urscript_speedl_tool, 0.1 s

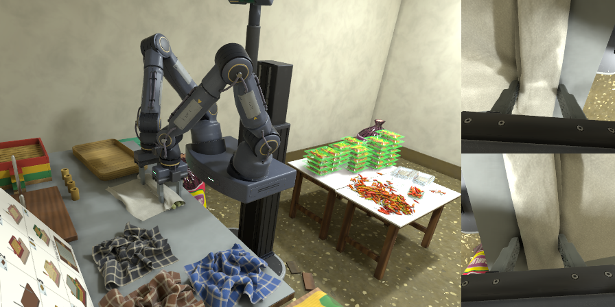R -260 593 1099, 1 100 0, -79 0 -62, 58. L -167 593 982, 0 100 0, 79 0 62, 58. Base. Camera 1390, 3 39 92, 100 -7 0

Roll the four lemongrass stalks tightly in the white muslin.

speedl(in_tool([0.000, 0.010, -0.085, 0.00, 0.00, 0.00]), a=5) # right
rq_move(107) # right
speedl(in_tool([0.001, -0.014, -0.086, 0.00, 0.00, 0.00]), a=5) # left
rq_move(106) # left
set_base([0.000, 0.000, 0.00])
